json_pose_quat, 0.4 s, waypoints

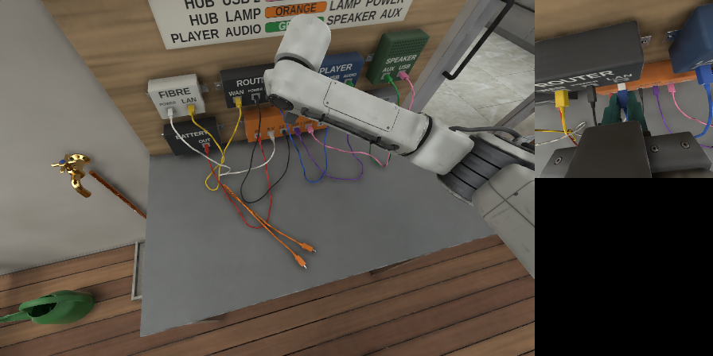R 985 32 232, 56 1 -83, 1 -100 0, 15. Base. Head -14 57. Camera 510 178 601, 53 -13 -84, -24 -97 0
{"arm": {"position": [0.985, 0.032, 0.232], "rotation": [0.003, -0.956, -0.003, -0.292], "gripper": 0.015}, "base": [0.000, 0.000, 0.000], "head": [-0.244, 0.995]}

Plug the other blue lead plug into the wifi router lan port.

{"arm": {"position": [1.000, 0.032, 0.232], "rotation": [0.002, -0.957, -0.003, -0.290], "gripper": 0.000}}
